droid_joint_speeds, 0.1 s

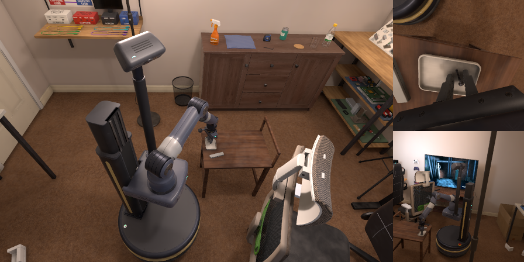R joints -73 76 61 0 42 -153, 220 532 517, 0 1 -100, -72 69 0, 23. Torso joints 335. Base. Camera 369 -525 1783, -16 65 -74, 96 27 4

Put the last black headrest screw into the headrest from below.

[0.05, 0.09, -0.29, 0.00, 0.21, -0.13, 0.79, 0.000, 0.000, 0.000, 0.00]
